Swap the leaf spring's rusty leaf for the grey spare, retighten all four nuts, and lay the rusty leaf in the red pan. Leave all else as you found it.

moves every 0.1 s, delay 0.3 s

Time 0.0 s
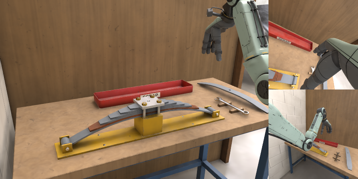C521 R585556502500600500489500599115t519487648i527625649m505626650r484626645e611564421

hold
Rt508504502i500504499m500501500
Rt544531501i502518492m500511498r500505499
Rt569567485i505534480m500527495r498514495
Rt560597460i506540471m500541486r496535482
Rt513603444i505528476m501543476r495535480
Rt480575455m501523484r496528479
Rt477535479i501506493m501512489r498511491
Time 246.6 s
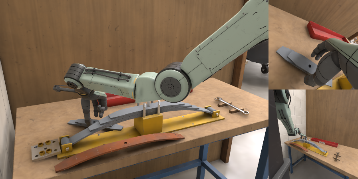C521 R460622478504600501528498596067t519513649i530599650m508598650r487549580e532557413

Rt501504500i500495500m500494500
Rt500504500i500495500m500495500
Rt500505500i500495500m500494500
Ri500494500m500499500
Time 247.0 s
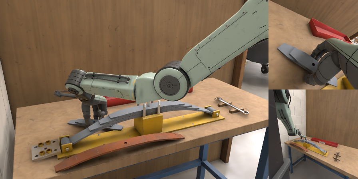C521 R460626478503600501528499596058t519516649i530593650m508592650r487549580e531556413

Rt501506500i500494500
Ri500499500
Rt501506500
Rt500507500
hold
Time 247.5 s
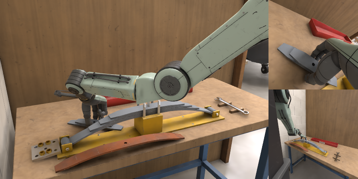C521 R460626478503600500528499596051t519518649i531588650m508588650r487549579e531556413

Rt501507500
Rt501507500
hold
Rt501507499
Rt500507499
hold
hold
Rt500505500
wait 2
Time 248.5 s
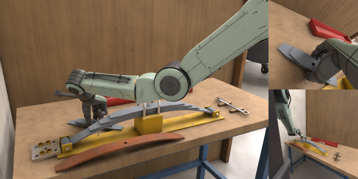C521 R460626478503600500528499596044t519526649i531588650m508589650r487549579e531556413

Rt501505499i500495499m500496499
Rt502517496i499490498m500491497r500500497
Rt503528492i499485496m500486495r500500496
Rt503531491i498484496m499486495
Rm499486496r500500497
Rr500500497
R501503500r500500497
Rr500501497
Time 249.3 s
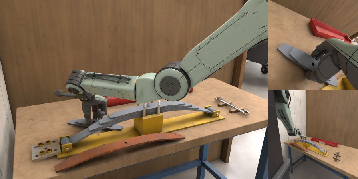C521 R460626478503600500528499596039t519528648i530586650m508586649r487549575e531556413

Rr500501497
hold
Rr500501497
R501500500
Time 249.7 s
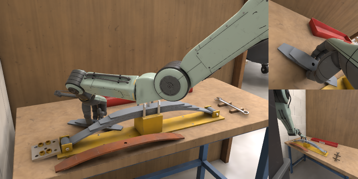C521 R460626478503600500528499596039t519528648i530586650m508586650r487549571e531556413

R501498500
R501495500r500502499
R501492500
R500485500501500501500
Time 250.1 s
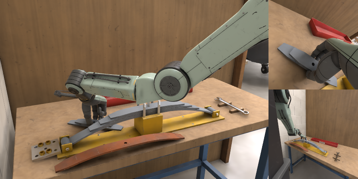C521 R460626478504600500528499596039t519528648i530586650m508586650r487550568e531556413

R499478500501500503500
R500478500501500503500
R501479500
R500485500500500501500
